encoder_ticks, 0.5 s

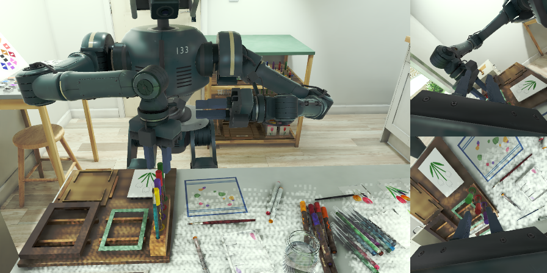R joints 93 12 -84 86 -87 97 -80, 457 6 184, 0 0 -100, 43 90 0, 34. L joints 35 60 -31 118 147 -51 58, 385 110 297, 0 -100 -1, -56 1 -83, 34. Torso joints 308. Base. Camera 1084 92 601, -88 4 -48, 4 100 0
3111,2187,1094,3026,1059,3151,1135,34,2452,2735,1699,3389,3716,1463,2706,34,308,0,0,2048

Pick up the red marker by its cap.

3071,2192,1066,3037,1023,3112,1138,34,2452,2735,1699,3389,3716,1463,2706,34,308,0,0,2048
